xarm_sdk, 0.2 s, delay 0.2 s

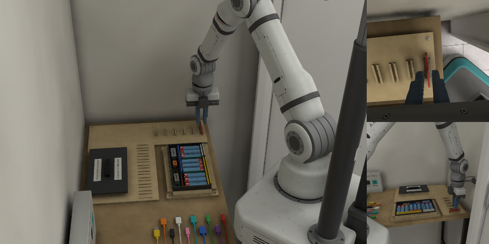R 536 -178 45, 0 0 -100, -73 -68 0, 13. Base. Camera -361 1096 1102, 50 -65 -56, -79 -61 0
arm.set_servo_cartesian([536.4, -178.2, 44.6, -179.8, -0.1, -47.1])
arm.set_gripper_position(97)
base.move(0.0, 0.0, 0.0)

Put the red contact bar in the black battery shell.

arm.set_servo_cartesian([536.6, -177.9, 29.3, -179.8, -0.1, -47.1])
arm.set_gripper_position(120)
base.move(0.3, 0.0, 0.0)
